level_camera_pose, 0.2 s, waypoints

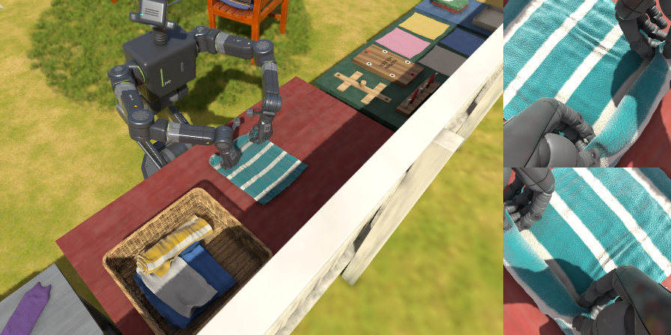R -98 1128 934, -48 75 46, 74 63 -24, 2, tips 19 40 124, 24 58 126, 4 56 125, -13 50 122, -27 52 109. L 21 1129 1063, -48 74 47, -26 -63 73, 2, tips 18 -41 124, 23 -58 125, 4 -56 126, -13 -52 122, -27 -53 109. Base. Camera 1951, 1 79 61, 100 -2 0
R476782484452575546574563476002t500500500i500500500m500500500r500500500l500500500 L505782516452574547474437573002t500500500i500500500m500500500r500500500l500500500 B500500500

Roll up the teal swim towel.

R476783483450572548572565478000t500535481i495479491m501490495l499500500 L506783515450572548475435571000t502467482i497520491m501511495r500500499l500499500
